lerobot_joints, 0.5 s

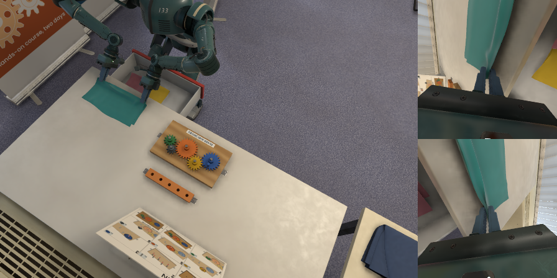R joints 102 32 -119 129 -148 78 22, 468 -101 824, 76 2 -65, 65 1 76, 7. L joints 111 38 -130 135 -149 74 27, 454 151 823, 75 2 -66, -66 -2 -75, 9. Torso joints 260. Base. Camera 947 762 1955, -39 -18 -90, -53 85 6
{"right_j1.pos": 102.2, "right_j2.pos": 32.1, "right_j3.pos": -119.3, "right_j4.pos": 129.4, "right_j5.pos": -147.5, "right_j6.pos": 78.1, "right_j7.pos": 21.8, "right_grip.pos": 6, "left_j1.pos": 110.5, "left_j2.pos": 37.7, "left_j3.pos": -129.6, "left_j4.pos": 134.9, "left_j5.pos": -148.7, "left_j6.pos": 73.9, "left_j7.pos": 26.5, "left_grip.pos": 8, "t1.pos": 259.6, "forward.pos": 0.0, "left.pos": 0.0, "turn_left.pos": 0.0}

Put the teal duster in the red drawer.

{"right_j1.pos": 103.6, "right_j2.pos": 32.6, "right_j3.pos": -118.0, "right_j4.pos": 129.4, "right_j5.pos": -143.3, "right_j6.pos": 77.1, "right_j7.pos": 19.8, "right_grip.pos": 20, "left_j1.pos": 112.3, "left_j2.pos": 38.5, "left_j3.pos": -128.6, "left_j4.pos": 135.0, "left_j5.pos": -144.4, "left_j6.pos": 72.4, "left_j7.pos": 24.3, "left_grip.pos": 22, "t1.pos": 259.6, "forward.pos": -0.2, "left.pos": 0.0, "turn_left.pos": 0.0}
